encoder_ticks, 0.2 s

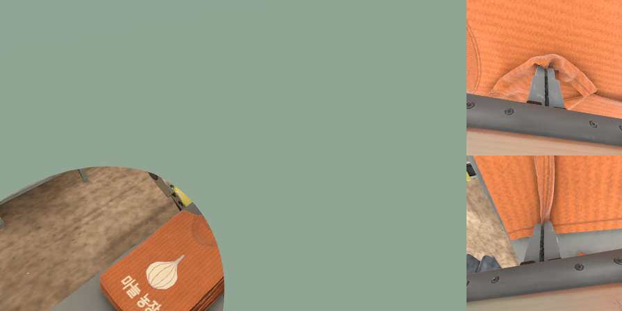R joints 120 49 -123 101 -66 84 -47, 418 -254 30, -16 0 -99, 99 0 -16, 2. L joints 120 38 -123 81 -65 82 34, 514 247 63, 0 0 -100, 0 -100 0, 2. Torso joints 241. Base. Camera 1041 -764 750, -58 60 -56, 75 66 -8
3418,2607,644,3192,1299,3008,1509,2,3408,2480,652,2965,1309,2978,2434,2,241,0,0,2048

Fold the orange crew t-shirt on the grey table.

3390,2568,650,3114,1344,3057,1471,3,3377,2428,663,2851,1333,3023,2379,3,241,0,0,2048
